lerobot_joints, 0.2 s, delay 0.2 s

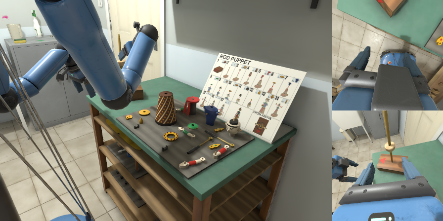R joints -16 23 99 43 -82 137, 595 92 268, 30 79 -54, 94 -35 1, 76. L joints 4 -7 126 3 -105 -9, 425 232 107, 25 -3 -97, -9 -100 0, 94. Torso joints 673. Base. Camera -197 -653 520, 74 50 -45, 56 -83 0
{"right_j1.pos": -16.4, "right_j2.pos": 23.4, "right_j3.pos": 99.0, "right_j4.pos": 42.7, "right_j5.pos": -81.6, "right_j6.pos": 136.6, "right_grip.pos": 81, "left_j1.pos": 4.5, "left_j2.pos": -6.7, "left_j3.pos": 125.7, "left_j4.pos": 2.7, "left_j5.pos": -104.9, "left_j6.pos": -8.8, "left_grip.pos": 100, "t1.pos": 672.8, "forward.pos": 0.0, "left.pos": 0.0, "turn_left.pos": 0.0}

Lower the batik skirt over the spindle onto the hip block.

{"right_j1.pos": -6.8, "right_j2.pos": 15.1, "right_j3.pos": 110.7, "right_j4.pos": 47.0, "right_j5.pos": -87.2, "right_j6.pos": 135.7, "right_grip.pos": 89, "left_j1.pos": 4.5, "left_j2.pos": -6.7, "left_j3.pos": 125.6, "left_j4.pos": 2.7, "left_j5.pos": -104.8, "left_j6.pos": -8.8, "left_grip.pos": 100, "t1.pos": 672.8, "forward.pos": 0.0, "left.pos": 0.2, "turn_left.pos": 0.0}
